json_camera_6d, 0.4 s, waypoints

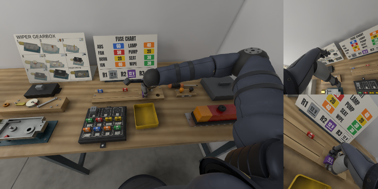R 18 -7 642, 0 68 73, -9 -73 68, 24, tips 15 26 124, 24 65 126, 6 66 125, -10 40 66, -21 39 59. L -240 -307 263, 0 68 73, 34 69 -64, 96, tips 15 12 123, 21 -106 124, 4 -106 125, -13 -107 122, -28 -104 102. Base. Head -20 47. Camera 507, 0 -68 -73
{"right": {"position": [0.018, -0.007, 0.642], "rotation": [-0.996, 0.068, -0.057, -0.089, -0.731, 0.677], "gripper": 0.024, "thumb": [0.015, 0.026, 0.124], "index": [0.024, 0.065, 0.126], "middle": [0.006, 0.066, 0.125], "ring": [-0.010, 0.040, 0.066], "little": [-0.021, 0.039, 0.059]}, "left": {"position": [-0.240, -0.307, 0.263], "rotation": [0.939, -0.251, 0.233, 0.343, 0.687, -0.641], "gripper": 0.096, "thumb": [0.015, 0.012, 0.123], "index": [0.021, -0.106, 0.124], "middle": [0.004, -0.106, 0.125], "ring": [-0.013, -0.107, 0.122], "little": [-0.028, -0.104, 0.102]}, "base": [0.000, 0.000, 0.000], "head": [-0.350, 0.821]}

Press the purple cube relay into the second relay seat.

{"right": {"position": [0.011, -0.022, 0.619], "rotation": [-0.996, 0.067, -0.055, -0.086, -0.731, 0.677], "gripper": 0.008, "thumb": [0.017, 0.045, 0.119], "index": [0.023, 0.053, 0.123], "middle": [0.006, 0.057, 0.122], "ring": [-0.010, 0.040, 0.061], "little": [-0.020, 0.039, 0.055]}, "left": {"position": [-0.240, -0.307, 0.263], "rotation": [0.939, -0.251, 0.233, 0.343, 0.687, -0.640], "gripper": 0.096, "thumb": [0.015, 0.012, 0.123], "index": [0.021, -0.106, 0.124], "middle": [0.004, -0.106, 0.125], "ring": [-0.013, -0.107, 0.122], "little": [-0.028, -0.104, 0.102]}, "base": [0.000, 0.000, 0.000], "head": [-0.350, 0.820]}
